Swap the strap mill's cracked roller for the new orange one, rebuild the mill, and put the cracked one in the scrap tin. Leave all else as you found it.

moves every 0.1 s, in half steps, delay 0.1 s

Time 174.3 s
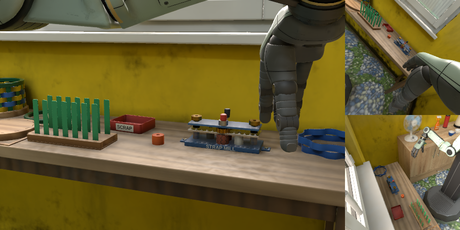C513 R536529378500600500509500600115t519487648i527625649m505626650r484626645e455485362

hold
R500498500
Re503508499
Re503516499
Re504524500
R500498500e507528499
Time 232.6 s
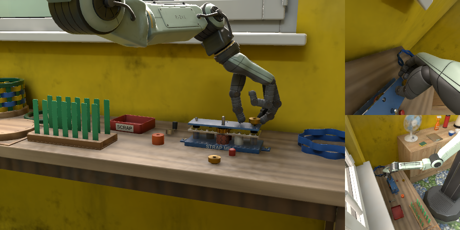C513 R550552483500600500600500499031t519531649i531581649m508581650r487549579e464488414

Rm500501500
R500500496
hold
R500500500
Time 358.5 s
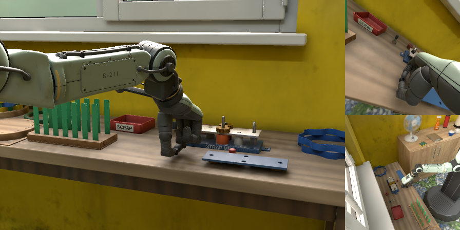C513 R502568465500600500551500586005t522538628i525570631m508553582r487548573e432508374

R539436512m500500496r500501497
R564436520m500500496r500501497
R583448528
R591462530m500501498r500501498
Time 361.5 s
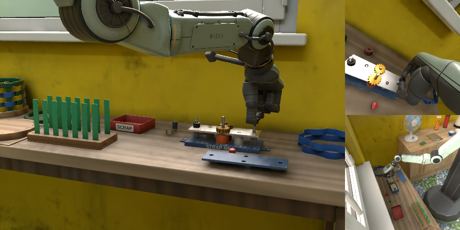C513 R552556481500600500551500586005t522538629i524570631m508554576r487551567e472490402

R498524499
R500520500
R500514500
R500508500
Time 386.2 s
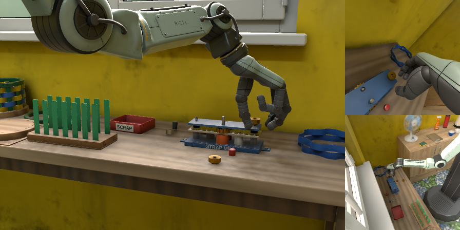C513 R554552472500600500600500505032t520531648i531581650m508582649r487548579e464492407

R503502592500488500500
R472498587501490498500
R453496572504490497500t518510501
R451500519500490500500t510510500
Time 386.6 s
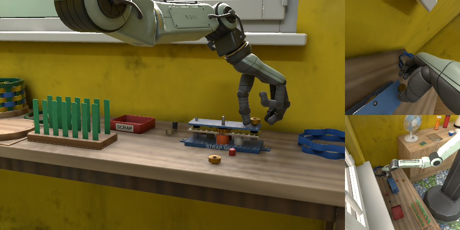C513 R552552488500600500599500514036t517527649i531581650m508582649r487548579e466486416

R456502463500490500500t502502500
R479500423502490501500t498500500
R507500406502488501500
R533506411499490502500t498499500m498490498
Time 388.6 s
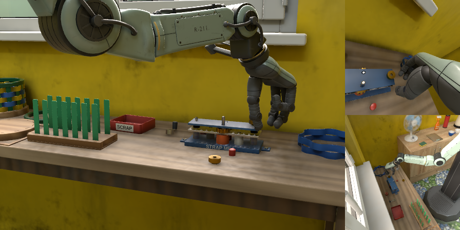C513 R558552475500600501584500555031t519530648i531580650m508580650r487548579e469492402

R456498579498490499500i500501500m500501500
R433498562503490499500
R425496539503490499500t517509501
R446500492500490500500t509510500
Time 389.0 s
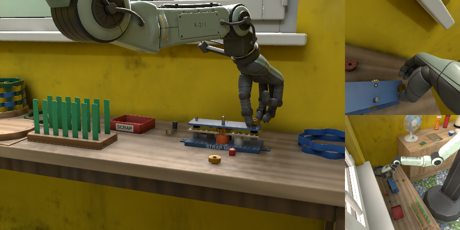C513 R548552488500600500579500561036t517527649i531581650m508582650r487548579e464492406

R478502448500488500500t502503500
R521502423502488501500t499500500
R557500422502490501500t498499500
R575504440497492501500m498491498
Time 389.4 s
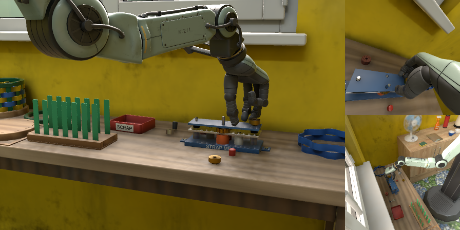C513 R547552479501600501573499569037t521531649i531582650m510593652r487548579e463496398

R576504468497492501500m499490497
R550502513499490502500i498492499m500498499
R512498554500490500500i500498500
R469498572500490500500i500501500m500501501
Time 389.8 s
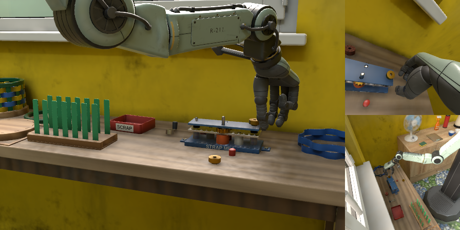C513 R559552476500600500567500574031t520531649i530581650m508581649r487548579e473489402

R436498570500490500500i500501500
R421500542500488500500
R416500517503488499500t517510501
R451500481501490498500t509509500
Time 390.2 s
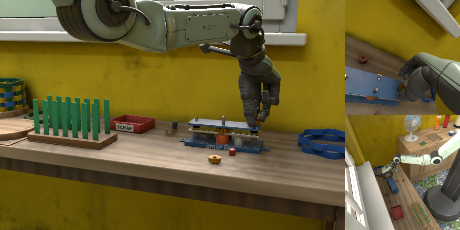C513 R547552487500600500560500580035t517527649i531582650m508582650r487548579e466493403

R492502446500490500500t502502500
R541500431501490503500t499500500
R573500435501490503500t498499500
R587504460497490501500
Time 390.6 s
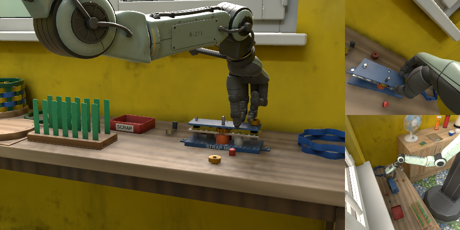C513 R547552478501600501553499585037t521531649i531582650m510592652r487548579e468494398

R579504487497492501500i498493499m499490497
R543500525500492500500i499492499m500498499
R500498556500490500500i500498500
R450498564498488499500i500501500m500502501
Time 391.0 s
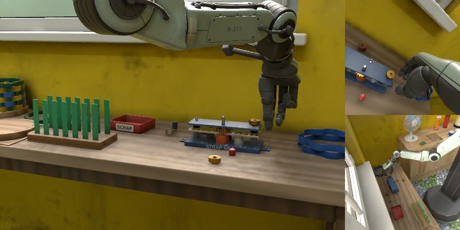C513 R560553478499600500546500589030t520531649i531581650m508580649r487548579e479485404

R421498551499488497500i500501500
R412500521503490499500m500501500
R413500497502490501500t517509500
R458500469500490500500t509509499
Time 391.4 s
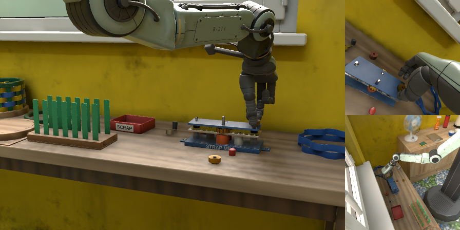C513 R545552486500600500538500592036t517527649i531582650m508582650r487548579e468492402

R507502445499490502500t501502500
R557502444501490503500
R588500458501488503500t498499500
R588502479497492501500m498492499
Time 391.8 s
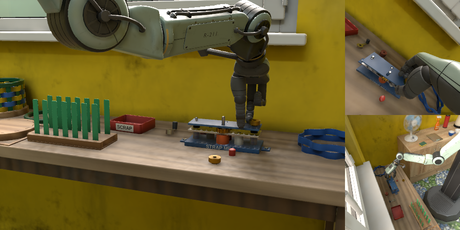C513 R548552477500600501529499596037t520531649i531582650m509591652r487548579e475489399

R570504501498494499500m499491498
R543500521500492500500i498492499m500498500
R505496541501492498500i500498500
R467498555501490498500m500501500
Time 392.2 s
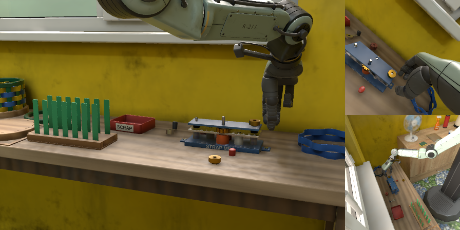C513 R561552479499600500523500597031t520531649i530581650m508580650r487548579e487478405

R435500542498490499500i500501500m500501500
R417498524498490499500i500501500
R414502495502490501500
R421504474501490503500t517510501
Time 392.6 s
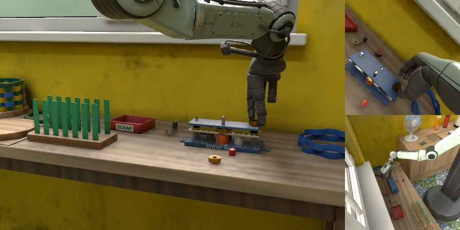C513 R549552485501600500515500599043t508520648i531582650m508581650r487548579e476486404

R467504460499490502500t509509500
R521502452501490503500t501502500
R557502460501490503500
R568500477500492500500t498499500
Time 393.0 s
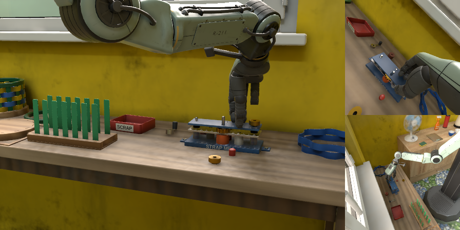C513 R544552477500600500507500600032t521532649i531582650m509584650r487548579e477488400

R576500488498494499500
R556502505m498487497
R533500524i497493499m499491498
R496502525i497490498m500498499
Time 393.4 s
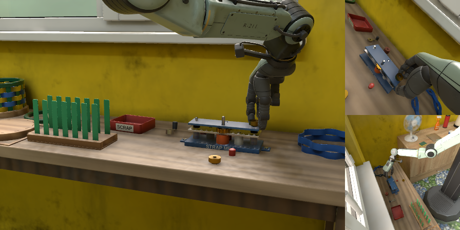C513 R556552478499600500502500600034t520531649i532587651m508581650r487548579e489476405

R467500514m500502500
R463500505i499500500
Ri501501501
R496500503
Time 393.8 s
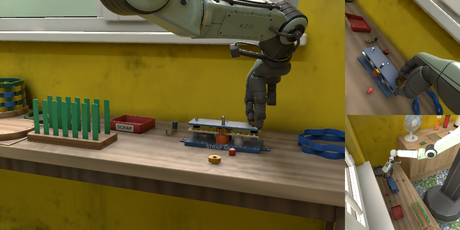C513 R551552480500600500503500600031t520531649i530581650m508582649r487548579e484481405

Ri501501500
hold
R498500499
hold
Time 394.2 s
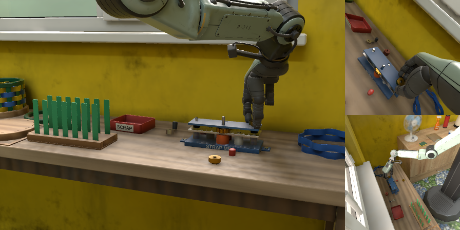C513 R551553481500600500503500600032t520531649i531582650m508582649r487548579e484481405

hold
Rt499503500i500497500m500498500
Rt499506500i500495500m500496500
R500498500i500495500
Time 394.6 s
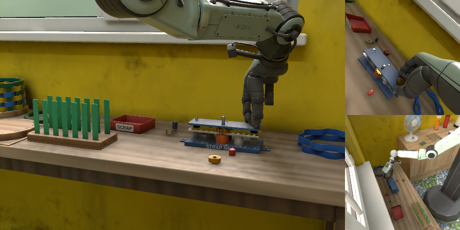C513 R551553481500600500503500600029t520532649i531580650m508581649r487548579e484481405

Rt500505500i500495500m500496501
Rt500500499i500495500m500496501
Ri500495500m500495500
Ri499499500m500494500
